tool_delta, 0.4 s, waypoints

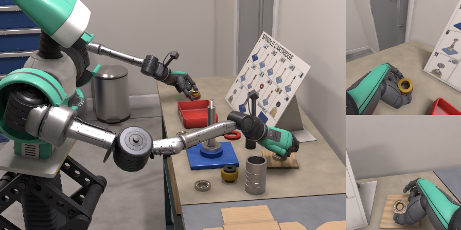R 315 824 1574, 20 77 61, 95 0 -30, 42, tips 15 8 124, 15 86 125, 6 43 74, -10 40 66, -21 39 59. L 62 845 2075, 60 77 -24, -37 0 -93, 26, tips 15 -18 124, 15 -73 126, 6 -45 63, -10 -43 56, -22 -42 51. Camera 875, -1 41 91, 100 2 0

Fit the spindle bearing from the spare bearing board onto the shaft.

R489495525500501501501t500499500i500500500m500500500r500500500l500500500 L486500516500500500485t501480496i503520495m500500500r500500499l501501501
